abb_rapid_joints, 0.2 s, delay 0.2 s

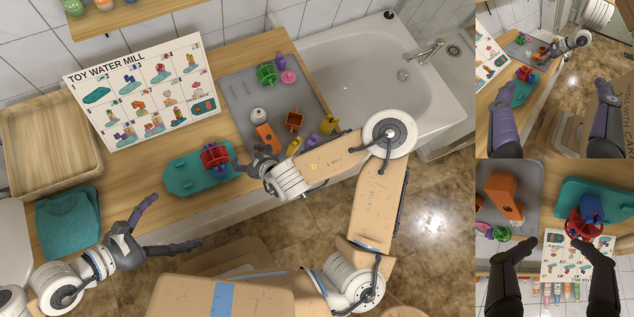R joints 124 35 -125 141 -60 -37 89, 422 -220 1006, 67 12 -74, -18 98 0, 55, tips 0 -36 146, 0 35 146. L joints 98 32 -40 144 -74 5 -115, 275 15 1215, 25 -82 -52, -89 -40 21, 126, tips 0 75 146, 0 -74 147. Torso joints 507. Base. Camera 141 -80 1880, 30 -12 -95, -37 -93 0
T_ROB_R: MoveAbsJ [124.3,34.6,-125.2,141.2,-59.6,-36.9,88.9], vmax, fine, tool0;
T_ROB_R: g_MoveTo 55.1;
T_ROB_R: Set_thumb [0.0,-36.3,146.1];
T_ROB_R: Set_index [0.0,35.5,146.4];
T_ROB_L: MoveAbsJ [97.9,32.0,-40.2,143.7,-73.6,4.9,-115.4], vmax, fine, tool0;
T_ROB_L: g_MoveTo 126.1;
T_ROB_L: Set_thumb [0.0,74.6,146.0];
T_ROB_L: Set_index [0.0,-74.1,146.5];
Set_torso [507.3];
Set_base [0.0,0.0,0.0];

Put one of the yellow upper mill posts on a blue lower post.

T_ROB_R: MoveAbsJ [125.6,73.0,-122.1,138.8,-55.7,-19.9,41.2], vmax, fine, tool0;
T_ROB_R: g_MoveTo 55.6;
T_ROB_R: Set_thumb [0.0,-36.5,146.1];
T_ROB_R: Set_index [0.0,36.0,146.3];
T_ROB_L: MoveAbsJ [97.9,31.9,-40.3,143.6,-73.7,4.9,-115.5], vmax, fine, tool0;
Set_base [0.1,0.0,0.0];
